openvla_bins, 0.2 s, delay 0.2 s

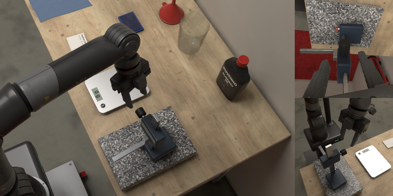R -33 -2 1029, 13 62 77, 66 -64 40, 51. Camera 2144, 5 -43 -90

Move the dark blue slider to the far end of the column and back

129 131 132 127 137 140 119
